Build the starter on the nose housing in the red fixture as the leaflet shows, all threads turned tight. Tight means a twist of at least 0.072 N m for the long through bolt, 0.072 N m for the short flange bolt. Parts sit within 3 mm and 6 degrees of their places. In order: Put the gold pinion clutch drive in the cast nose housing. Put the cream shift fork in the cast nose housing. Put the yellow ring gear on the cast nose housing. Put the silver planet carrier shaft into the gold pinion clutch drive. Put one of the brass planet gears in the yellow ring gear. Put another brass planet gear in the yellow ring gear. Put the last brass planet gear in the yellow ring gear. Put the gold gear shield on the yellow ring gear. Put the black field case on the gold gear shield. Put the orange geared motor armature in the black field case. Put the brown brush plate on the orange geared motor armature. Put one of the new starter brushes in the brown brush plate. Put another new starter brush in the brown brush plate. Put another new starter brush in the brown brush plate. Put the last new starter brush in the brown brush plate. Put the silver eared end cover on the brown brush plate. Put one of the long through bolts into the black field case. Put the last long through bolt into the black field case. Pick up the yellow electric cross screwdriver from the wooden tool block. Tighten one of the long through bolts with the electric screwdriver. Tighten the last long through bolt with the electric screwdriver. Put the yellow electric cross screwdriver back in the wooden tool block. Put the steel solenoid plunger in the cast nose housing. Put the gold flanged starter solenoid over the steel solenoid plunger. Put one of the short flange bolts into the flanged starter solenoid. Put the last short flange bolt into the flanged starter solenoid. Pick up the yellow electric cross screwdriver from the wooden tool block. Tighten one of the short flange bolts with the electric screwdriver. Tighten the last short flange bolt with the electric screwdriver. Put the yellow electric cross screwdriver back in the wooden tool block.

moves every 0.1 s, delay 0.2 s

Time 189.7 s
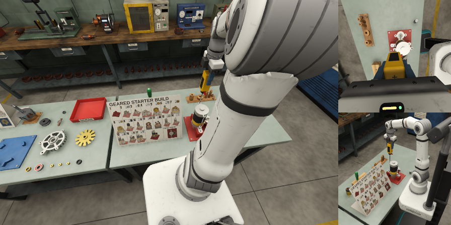C553 R546601374500600500516500401042e530514288 E485553

hold
hold
hold
R500506501500502500500
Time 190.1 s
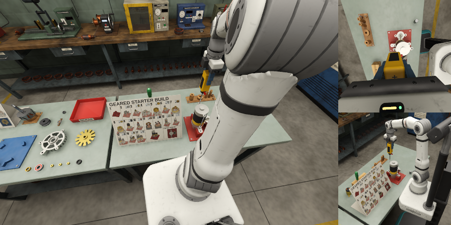C553 R546601374500600500516500401042e530514288 E485553

hold
hold
R500503500
R500500500500502500500
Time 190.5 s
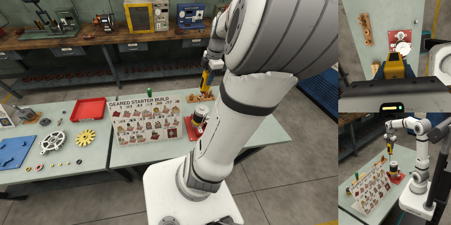C553 R546601374500600500517500402042e530514288 E485553

R500499500500499500500
R500499500500496500500
R500498500
R500497500
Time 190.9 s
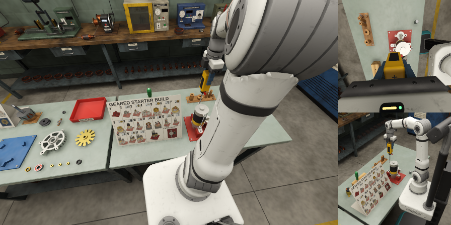C553 R546601374500600500520500402042e530514288 E485553

R500491500
R500485498
R502481487
R504481474500502500500
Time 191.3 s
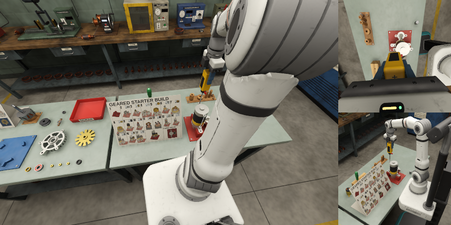C553 R546598374500600500521500402042e530514287 E485553

R506484462501503500500
R506488458500503500500
R505494461500503500500
R505499468499503500500
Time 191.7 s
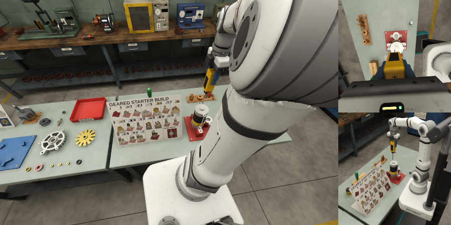C553 R548592361500600501518501402042e527513273 E485553

R503503477
R502505486
R501504494
hold
